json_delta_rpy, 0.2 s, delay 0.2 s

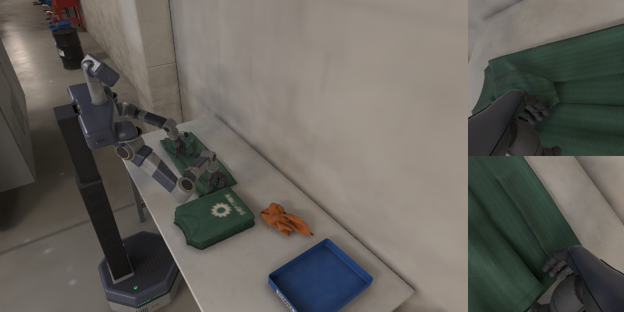R 481 -193 33, -32 -11 -94, 89 32 -34, 52, tips 15 13 124, 21 80 125, 4 80 125, -12 80 121, -27 83 110. L 431 180 42, -28 -20 -94, -77 -54 34, 52, tips 15 -14 125, 21 -80 125, 4 -80 126, -13 -81 121, -28 -83 110. Base. Camera -102 -1426 1231, 41 70 -59, 86 -51 -1

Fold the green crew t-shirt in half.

{"right": {"position": {"x": -0.4, "y": -0.7, "z": 8.3}, "rotation": {"roll": 0.6, "pitch": -1.3, "yaw": 0.5}}, "left": {"position": {"x": -9.7, "y": -8.1, "z": 3.3}, "rotation": {"roll": 0.6, "pitch": -1.3, "yaw": -2.0}}}
